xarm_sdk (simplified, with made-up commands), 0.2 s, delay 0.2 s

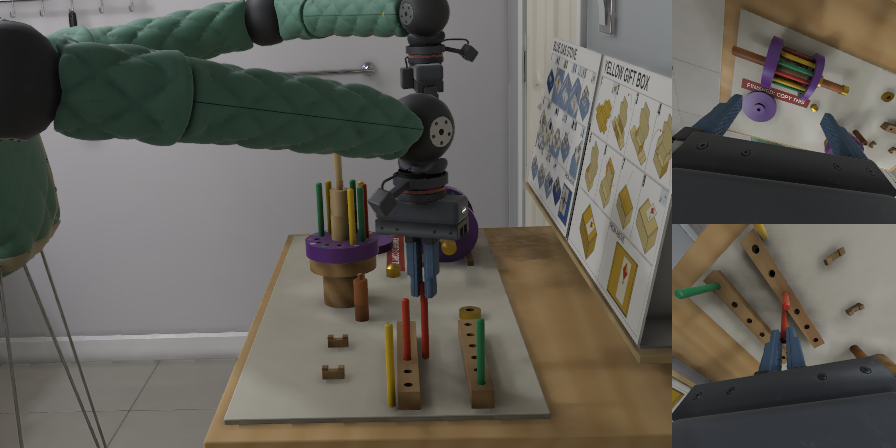R 785 -465 120, 0 0 -100, -89 46 0, 8. L 864 57 242, 0 0 -100, 0 -100 0, 110. Camera 646 -1591 509, 2 97 -26, 100 -4 -5
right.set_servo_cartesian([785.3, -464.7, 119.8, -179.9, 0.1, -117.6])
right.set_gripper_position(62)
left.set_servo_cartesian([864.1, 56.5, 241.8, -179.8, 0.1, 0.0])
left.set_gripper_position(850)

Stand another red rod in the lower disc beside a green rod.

right.set_servo_cartesian([765.7, -436.9, 184.9, -179.9, 0.1, -116.3])
right.set_gripper_position(2)
left.set_servo_cartesian([863.8, 56.8, 242.1, -179.9, 0.1, 0.0])
